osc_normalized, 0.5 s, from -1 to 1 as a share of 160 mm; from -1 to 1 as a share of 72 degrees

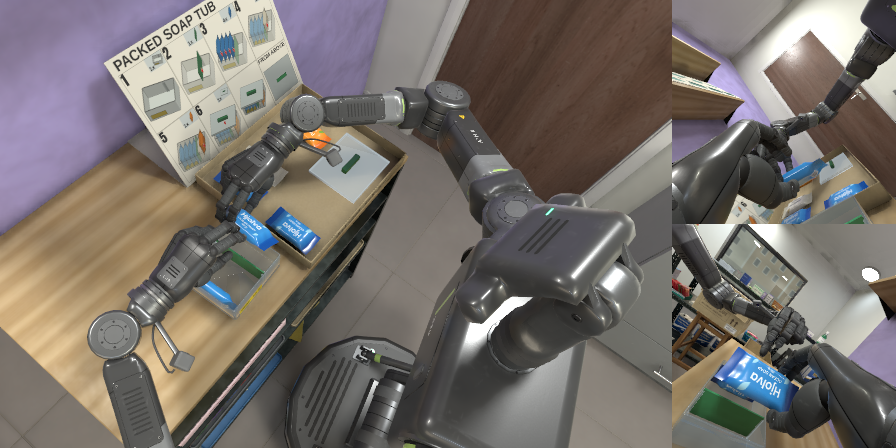R 480 -95 985, 12 55 -83, 18 81 56, 47, tips 15 16 124, 24 78 126, 7 77 125, -10 42 56, -22 41 51. L 448 -23 1013, -18 -79 -58, 12 57 -81, 32, tips 15 -23 125, 24 -70 126, 7 -70 126, -10 -40 66, -21 -40 59. Base. Camera 232 237 1733, 9 -47 -88, -90 -42 13

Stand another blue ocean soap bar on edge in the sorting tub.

[-0.010, 0.023, 0.008, 0.006, -0.002, 0.000, 0.33, 0.000, 0.000, 0.000, 0.000, 0.000, 0.000, 0.000, 0.000, 0.000, 0.000, 0.000, 0.000, 0.000, 0.000, 0.000, -0.001, -0.010, 0.015, -0.021, 0.002, 0.001, 0.33, 0.000, 0.000, 0.000, 0.000, 0.000, 0.000, 0.000, 0.000, 0.000, 0.000, 0.000, 0.000, 0.000, 0.000, 0.000, 0.000, 0.000, 0.000]
